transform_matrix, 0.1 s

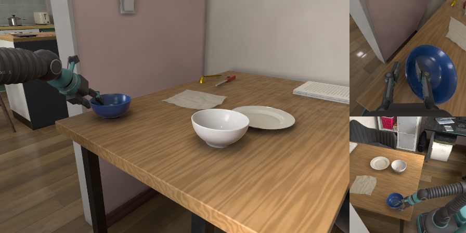R 516 -1 47, 76 1 -66, 24 -93 27, 38. Camera -169 -537 322, 87 32 -37, 34 -94 0
matrix: 0.608 0.244 0.756 0.516 0.367 -0.930 0.006 -0.001 0.704 0.273 -0.655 0.047; gripper: 0.038

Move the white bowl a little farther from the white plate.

matrix: 0.611 0.236 0.756 0.509 0.361 -0.932 -0.001 -0.001 0.704 0.274 -0.655 0.056
